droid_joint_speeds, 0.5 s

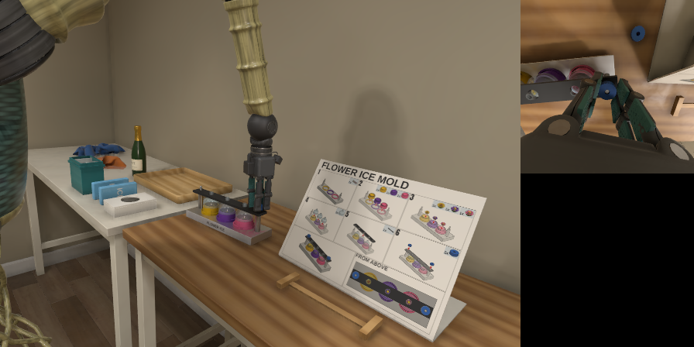R joints 128 6 -9 111 10 -16 15, 669 -337 121, 1 -1 -100, -57 -82 0, 27. Torso joints 825. Base. Camera -172 -770 451, 86 44 -25, 47 -88 6

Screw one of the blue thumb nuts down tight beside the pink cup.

[-0.02, -0.11, -0.09, -0.01, 0.45, -0.06, 0.58, 0.85, 0.000, 0.000, 0.000, -0.002]
